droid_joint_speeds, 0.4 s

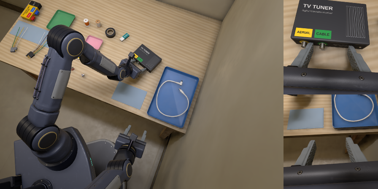R joints -58 45 -24 120 135 19 31, 407 130 950, 40 59 -70, 82 -57 0, 60. L joints 38 46 1 104 17 -30 149, 511 500 804, 59 39 -71, 56 -83 0, 69. Torso joints 530. Camera 397 18 1792, 8 30 -95, 97 -26 0

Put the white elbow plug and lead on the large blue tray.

[0.00, 0.00, 0.00, 0.00, 0.00, 0.00, 0.00, 0.45, -0.04, 0.16, -0.08, -0.56, 0.14, 0.39, -0.14, 0.37, 0.000]
